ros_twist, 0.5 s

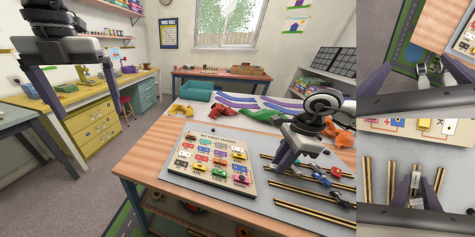R 352 -451 43, 0 0 -100, 85 -53 0, 29. L 487 147 277, 0 0 -100, 0 -100 0, 128. Base. Camera 157 -20 430, 83 -19 -53, -22 -97 0

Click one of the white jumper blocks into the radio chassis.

right_twist: {linear: {x: 0.000, y: 0.000, z: -0.015}, angular: {x: 0.00, y: 0.00, z: 0.00}}
right_gripper: {position: 0.000}
left_twist: {linear: {x: 0.000, y: 0.000, z: 0.000}, angular: {x: 0.00, y: 0.00, z: 0.00}}
left_gripper: {position: 0.128}
cmd_vel: {linear: {x: 0.000, y: 0.000}, angular: {z: 0.000}}
